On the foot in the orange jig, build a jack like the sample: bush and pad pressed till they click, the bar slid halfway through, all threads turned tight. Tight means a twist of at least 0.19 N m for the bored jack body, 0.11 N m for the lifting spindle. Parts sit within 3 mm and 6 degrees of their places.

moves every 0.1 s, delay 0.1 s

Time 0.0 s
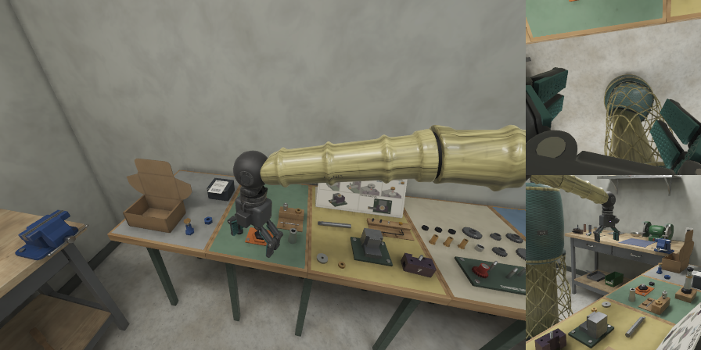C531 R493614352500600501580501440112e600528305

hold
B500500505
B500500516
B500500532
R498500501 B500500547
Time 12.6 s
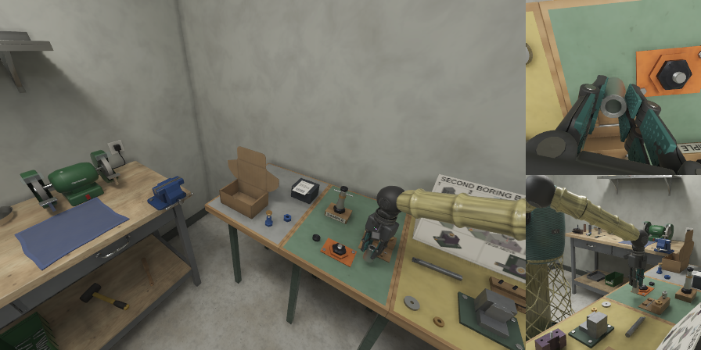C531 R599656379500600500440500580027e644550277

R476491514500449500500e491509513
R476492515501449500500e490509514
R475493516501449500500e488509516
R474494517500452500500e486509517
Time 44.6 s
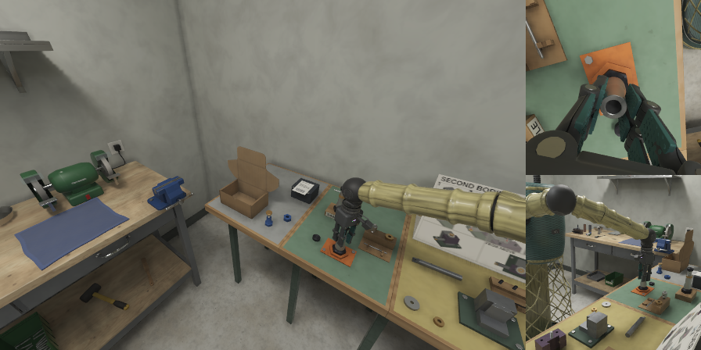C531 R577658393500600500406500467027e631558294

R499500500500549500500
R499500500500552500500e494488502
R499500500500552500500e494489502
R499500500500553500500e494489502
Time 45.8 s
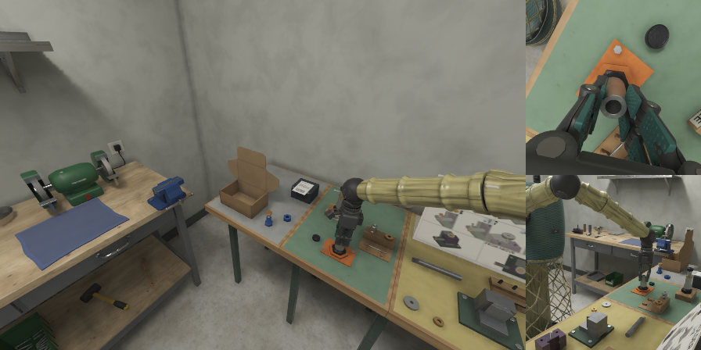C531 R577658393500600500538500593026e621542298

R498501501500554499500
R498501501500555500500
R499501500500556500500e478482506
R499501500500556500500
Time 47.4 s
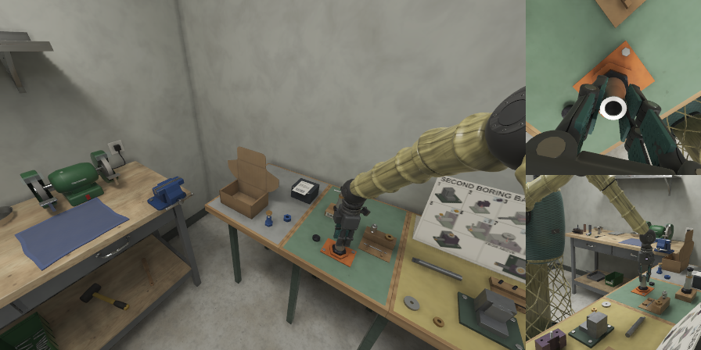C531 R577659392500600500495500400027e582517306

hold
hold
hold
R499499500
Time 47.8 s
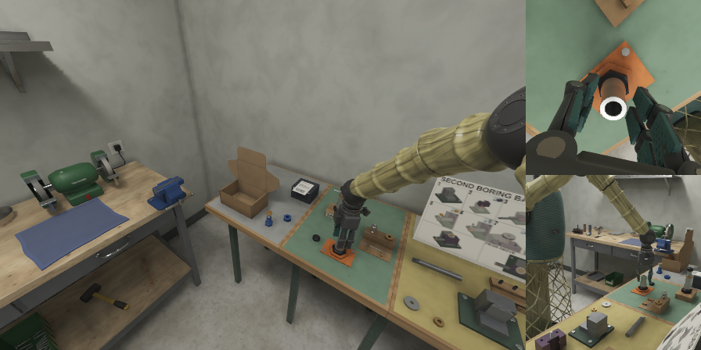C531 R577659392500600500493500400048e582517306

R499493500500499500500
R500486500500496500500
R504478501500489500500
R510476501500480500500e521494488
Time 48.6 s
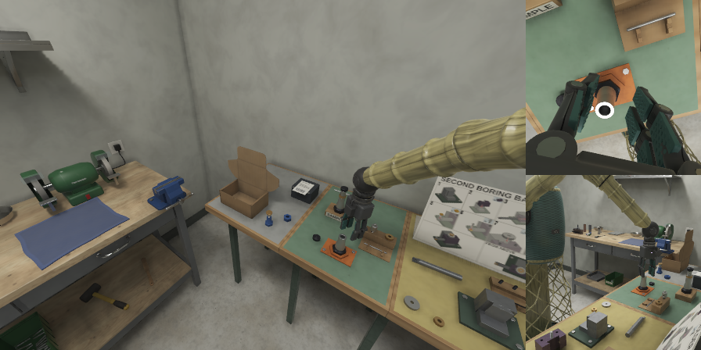C531 R587648394501600500541500409048e597517300

R542504507500451500500e544530490
R540505506500452499500e544533487
R540506506501453500500e539534489
R541508507500454500500e531532490
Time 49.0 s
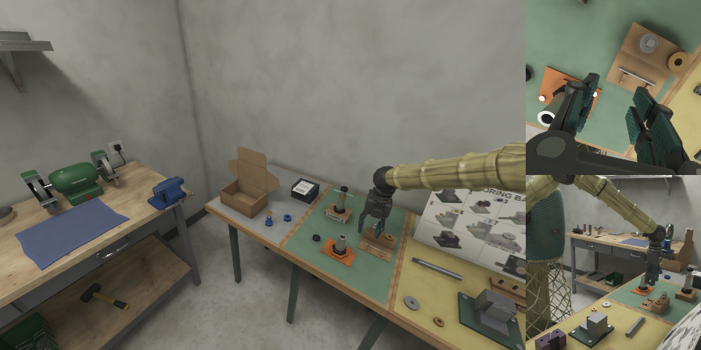C531 R606650398500600499592500460048e617531295

R541508507500456500500e525531493
R540510507500461500500e520530495
R536510506501469500500e514525498
R524510505501481500500e508518499
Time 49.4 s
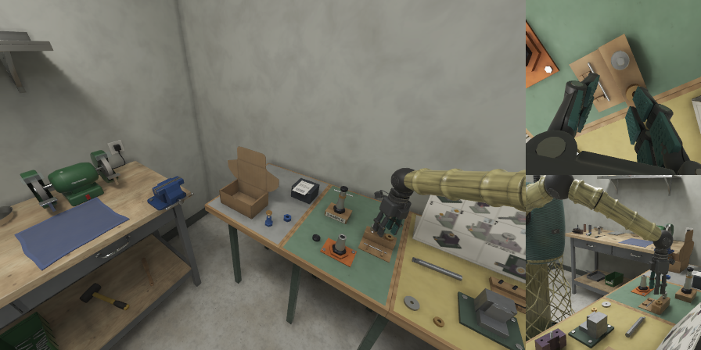C531 R625654400500600499597500524048e628545292

R512506503501491499500e504511501
R503502501500496499500
hold
hold
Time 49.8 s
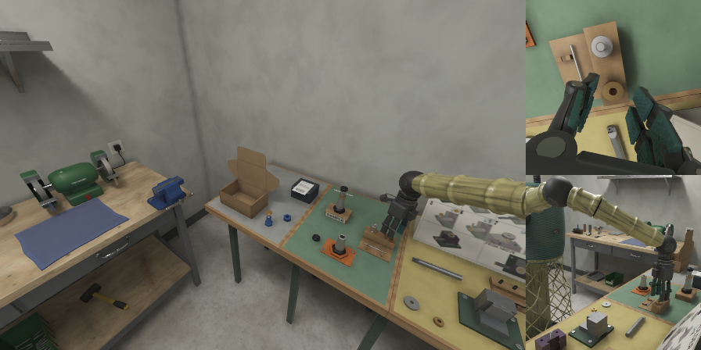C531 R632657402500600500590500543048e631550292

hold
R500504500500501500500
R499509500
R499513500
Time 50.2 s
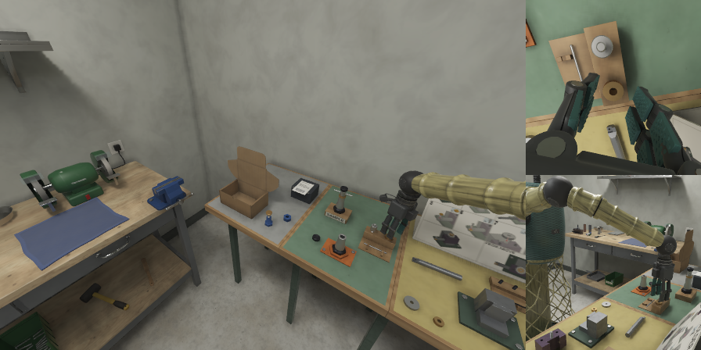C531 R632657402500600500591500542048e631551292

R499513500
R499511500
R500508500
R500505500
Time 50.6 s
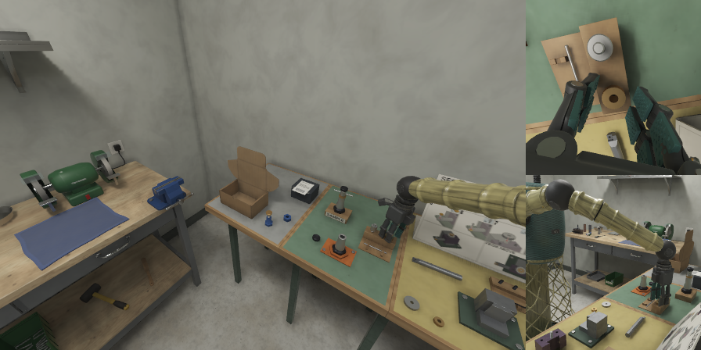C531 R631663402500600499591500542048e630554293

R500501499
hold
R500499500
R500500500501500500460
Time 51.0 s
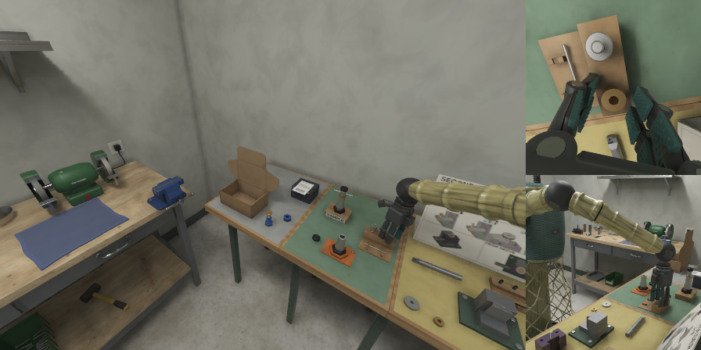C531 R632664401500600500591500542048e630554293

R500500500501500500460
R500500500500500500460
R500500500500500500463
hold
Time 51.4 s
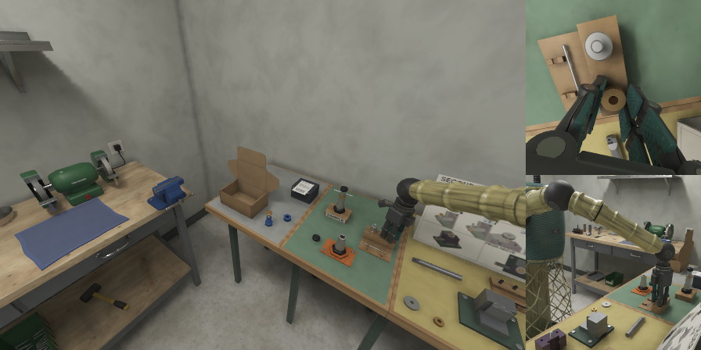C531 R632664402500600500591500542028e630554293

hold
R499499500
R499492500
R498484500
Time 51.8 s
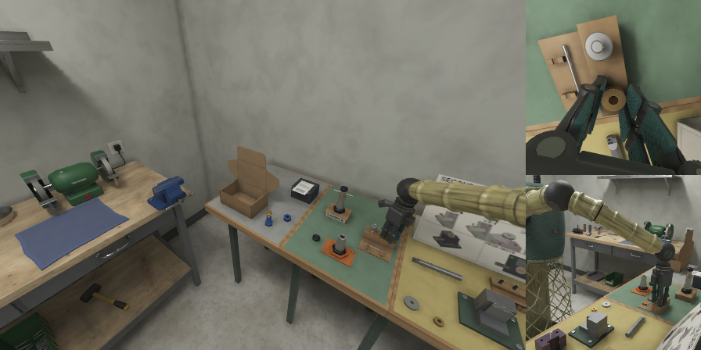C531 R632664401500600500591500542028e630554293

R488476498500501500500
R474473495500502500500e497477496
R462474493e493473497
R453480492499502500500e489474499
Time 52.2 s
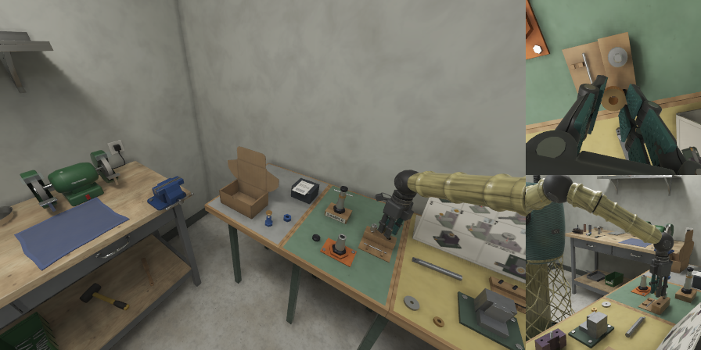C531 R624654400500600501592499540028e630546291

R448484492499502500500e486476502
R447487491500502500500e485477503
R448489491500502501500
R448490491500503501500
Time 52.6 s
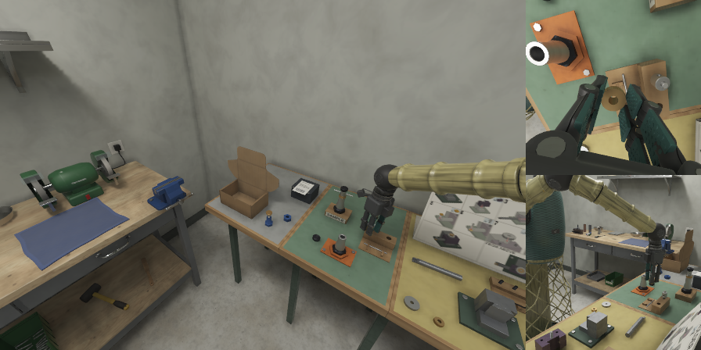C531 R599647396501600501593499537028e622533292

R449492491
R453495492499501500500e482487506
R466498494499501500500
R479501497
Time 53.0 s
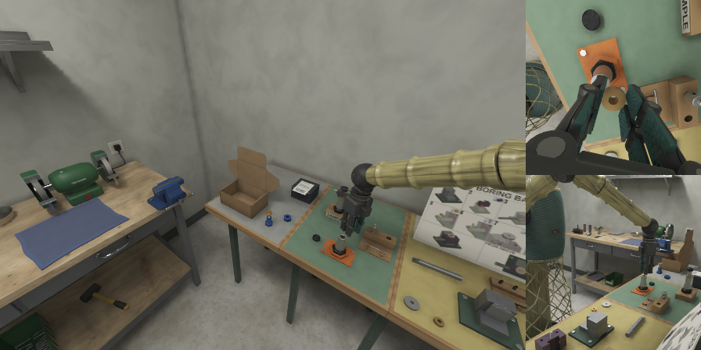C531 R581644393501600500594499535028e616527294

R490501499
hold
hold
hold
hold
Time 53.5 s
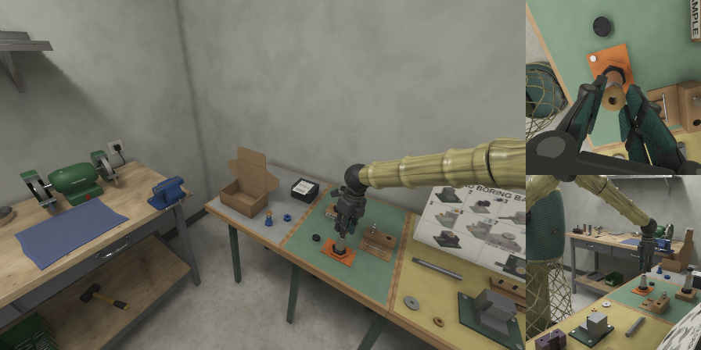C531 R577645393501600500594499535028e613526296

hold
R501499500
R501499499
hold
hold
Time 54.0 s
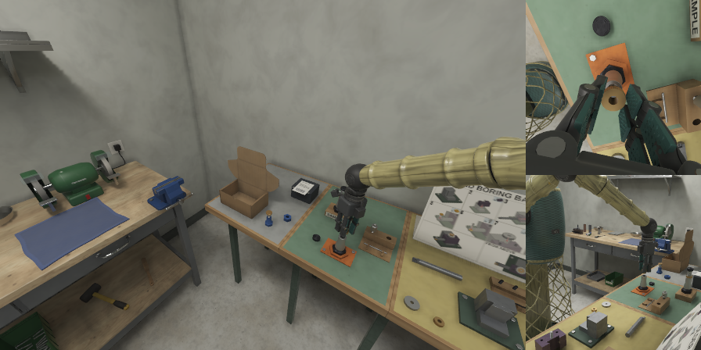C531 R577645392501600500594499535028e613526295

hold
R500504500
R500509500500501500500
R500513500
R500514500
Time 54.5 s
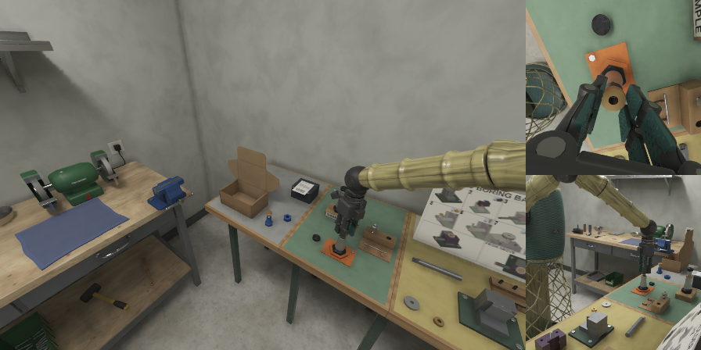C531 R577647392501600500594499534028e613527296

R500513500
R500511500
R500510500e503508502
R500512500500500500500e503509502
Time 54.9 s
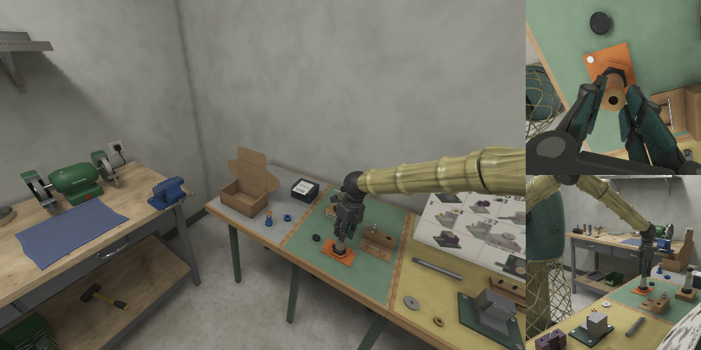C531 R577652393500600500594499534028e613529298

hold
R500512500
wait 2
R500508500
R500505500
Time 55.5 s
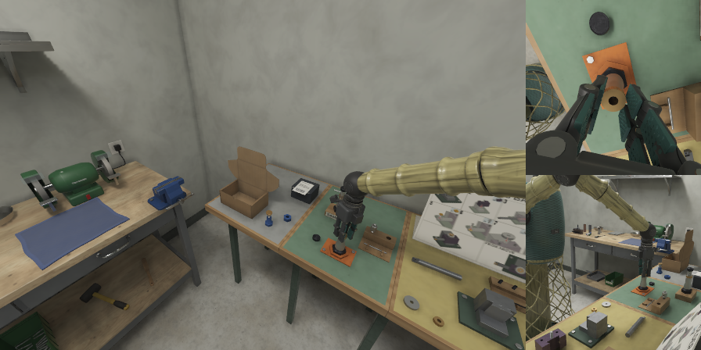C531 R577652393500600501594499534028e613530298

R500501500
R500498500
R500497500
R500497500500501500500
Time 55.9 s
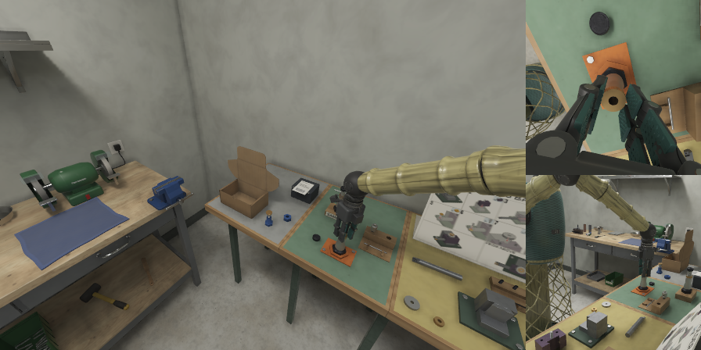C531 R577651392500600501594499534028e613529297

hold
R500497500500500500500
hold
R500498500500500500514
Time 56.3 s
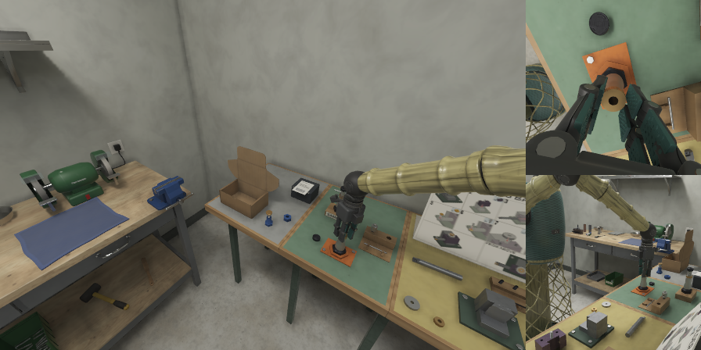C531 R577651392500600500594500533028e613529297

hold
hold
hold
R500499499
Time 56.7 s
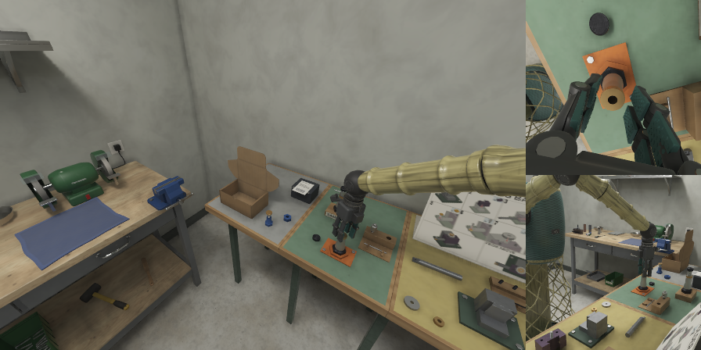C531 R577651393500600500594500533042e613529297

R500493500
R503487501
R517486507
R532489515500501500500e511507496
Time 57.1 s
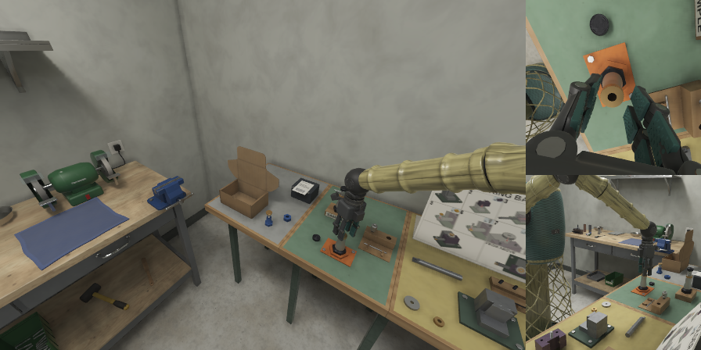C531 R578648393500600500594500533042e613527296

R543495520500502500500e514516499
R546501522500502500500e512520501
R546503522500502500500e509523504
R546504521500502500500e508524504
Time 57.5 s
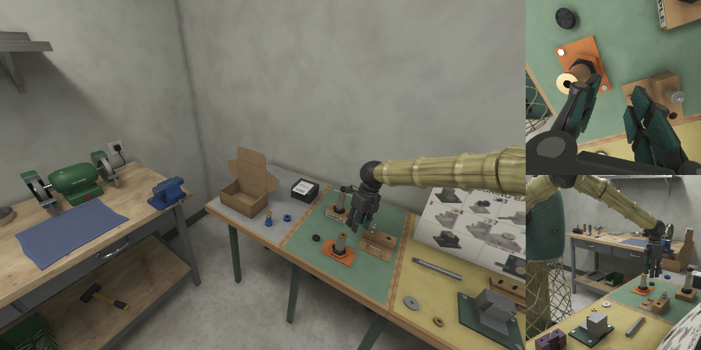C531 R595646400500600500595500531042e618534296

R545506520501502499500e506524505
R541508518
R528508514
R516506509
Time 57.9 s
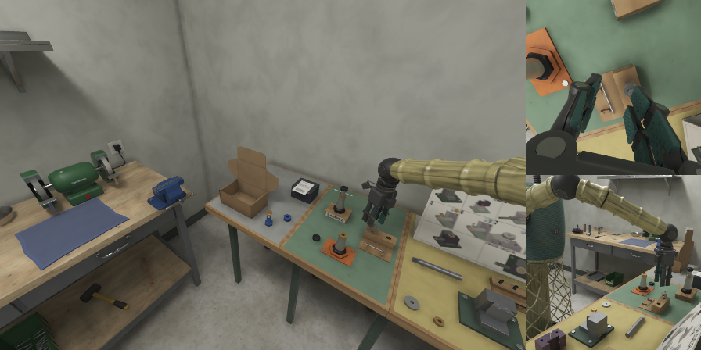C531 R616648410500600500596500528042e621546298

R506504503
hold
R500500500500501500500
hold
